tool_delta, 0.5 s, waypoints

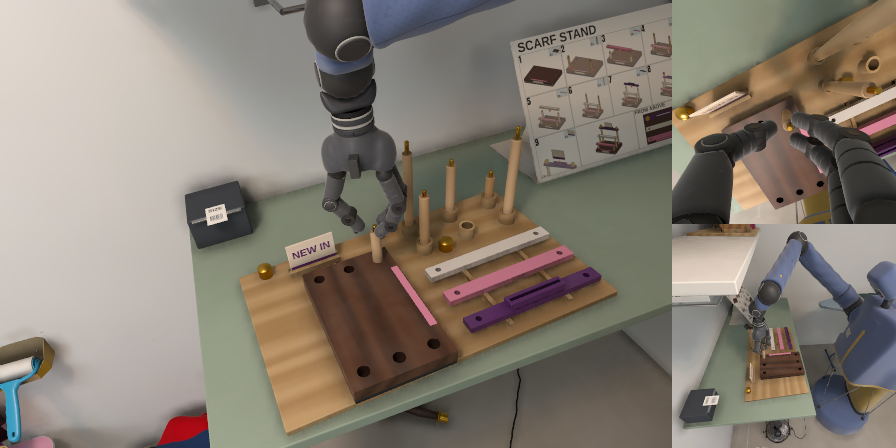R -4 479 606, 4 100 2, 99 -4 -15, 16, tips 0 -20 176, 15 19 178, -15 19 178. Base. Camera 607, -8 62 78, 99 12 0

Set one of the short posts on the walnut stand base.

R500500501500500500484t500508500i500492500m500490500 B500500500
